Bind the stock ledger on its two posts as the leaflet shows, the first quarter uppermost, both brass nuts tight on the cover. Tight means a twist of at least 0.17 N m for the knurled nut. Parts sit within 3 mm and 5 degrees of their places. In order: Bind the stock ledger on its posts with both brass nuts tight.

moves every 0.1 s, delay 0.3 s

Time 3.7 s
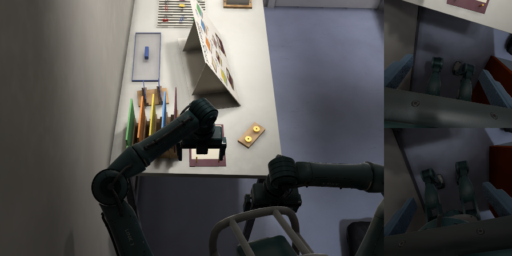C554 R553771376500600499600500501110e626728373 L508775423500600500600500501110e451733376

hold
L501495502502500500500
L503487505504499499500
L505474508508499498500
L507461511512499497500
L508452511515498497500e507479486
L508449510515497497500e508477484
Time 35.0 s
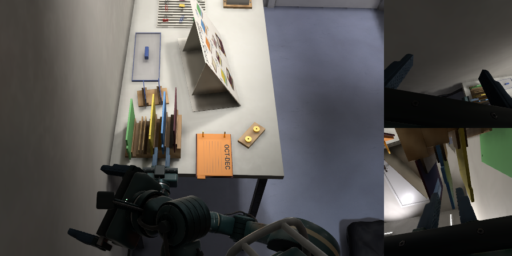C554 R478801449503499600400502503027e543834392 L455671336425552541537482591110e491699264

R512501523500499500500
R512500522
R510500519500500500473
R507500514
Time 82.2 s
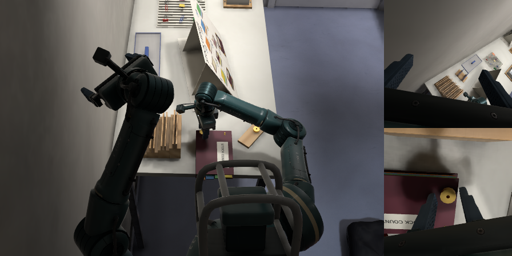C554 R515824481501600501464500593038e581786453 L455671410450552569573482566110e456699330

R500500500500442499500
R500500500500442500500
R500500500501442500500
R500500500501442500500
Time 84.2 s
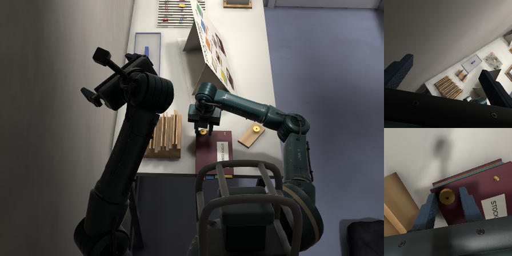C554 R515824481500600500600500496038e583780453 L455671410450552569573482566110e456699330

R500500500501461500479
R500500500500493500500
R500500500500525500500
R500500500500545500500
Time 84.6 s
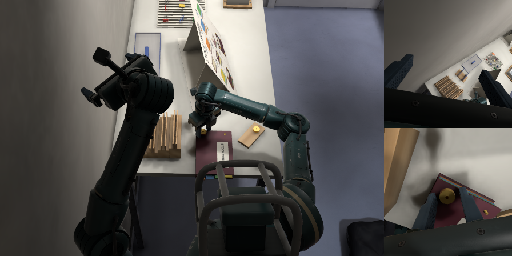C554 R515824481501600500571500570038e583779454 L455671410450552569573482566110e456699330

R500500500500554501500
R500500500500558501500
R500500500500559501504
R500500500499558501500
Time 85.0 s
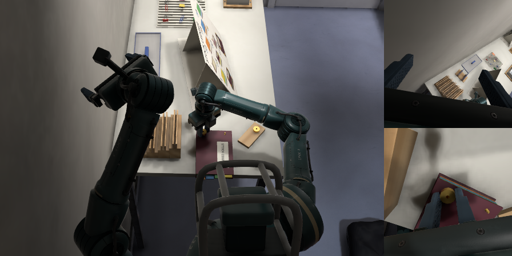C554 R515824481501600500579499561024e582779454 L455671410450552569573482566110e456699330

R500500500499558501500e501499500
R500500500500558501500
R501500500500558501500
R501500500500558501500
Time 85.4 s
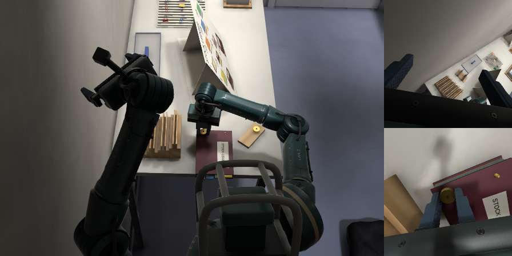C554 R514824481501600500595499470024e582781453 L455671410450552569573482566110e456699330

R500500500500558500500
R500500500500558500500
R500500499500558501500
R500500499500558501500
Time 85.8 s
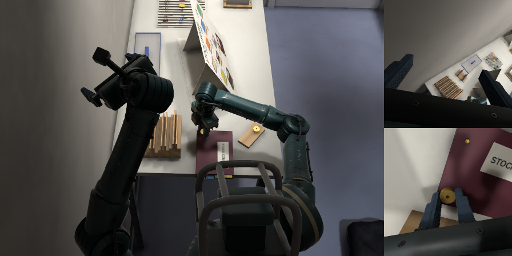C554 R515824481500600500539500408024e583781453 L455671410450552569573482566110e457699330

R500500499499558501500
R500500499499559501500
R499500499499558501500
R499500499499558501500
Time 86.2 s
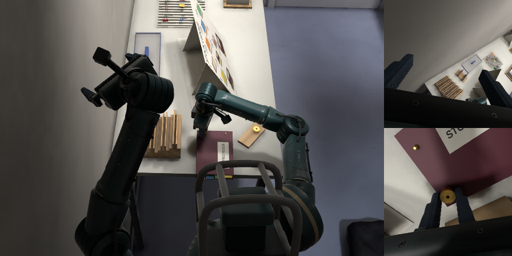C554 R515824481500600501466501406024e582782453 L455671410450552569573482566110e457699330

R499501500499558501500
R500501500499558501500
R499501500499558501500
R499501500500559501500
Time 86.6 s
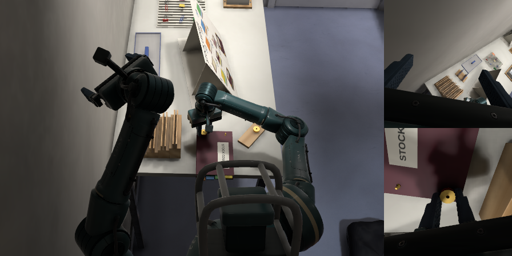C554 R515824481500600501403501476024e582784453 L455671410450552569573482566110e457699330

R499501500500559501500
R499501500500558501500
R499501500500557501500
R499501501500551501500
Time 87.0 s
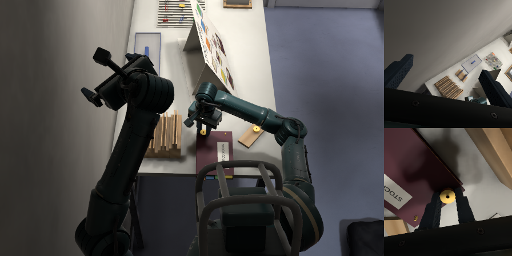C554 R515824481501600500419500558024e581785453 L455671410450552569573482566110e457699330

R499501501500542501500
R499501501500524500500
R499500501500509500500
hold
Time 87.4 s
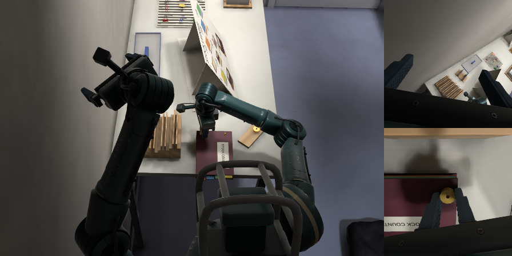C554 R515824481500600500488500599024e581787453 L455671410450552569573482566110e457699330

hold
R500500501500482500514
R500500501500464500500
R500500500500452500500
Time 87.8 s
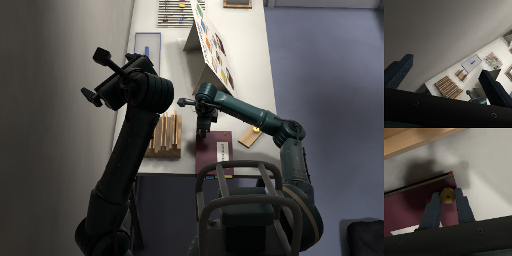C554 R515824481501600500510499599024e580788453 L455671410450552569573482566110e457699330

R500500500500446500500
R500500500501443500500
R500500500501442500500
R500500500500442499500
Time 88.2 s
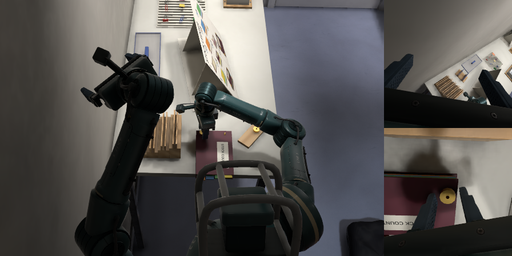C554 R514824481500600500466500594038e581787453 L455671410450552569573482566110e457699330

R500500500500442499500
R500500500501441500500
R500500500501441500500
R500500500500442500500
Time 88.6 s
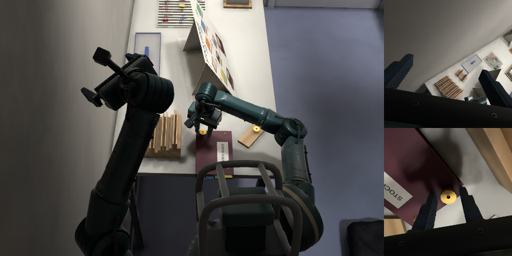C554 R515824481501600500407500536038e581785453 L455671410450552569573482566110e457699330

R500500500500442499500
R501500500501442499500
R500500500501442500500
R500500500500442500500
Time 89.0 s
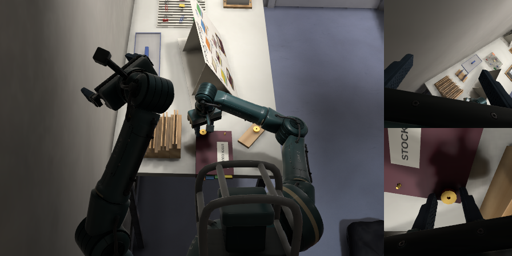C554 R514824481500600500412500452038e582784453 L455671410450552569573482566110e457699330

R500500500500441499500
R500500500500441499500
R500500500500442500500
R500500500500442500500
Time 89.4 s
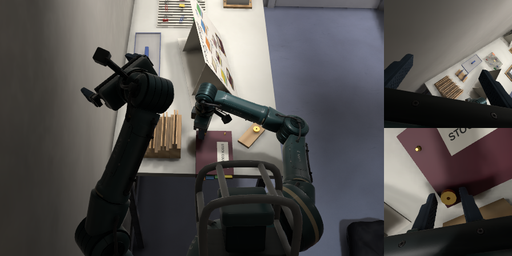C554 R515824481500600501480501402038e582782453 L455671410450552569573482566110e457699330

R500500500501442500500
R500500500501442499500
R500500500500442499500
R500500500500442499500
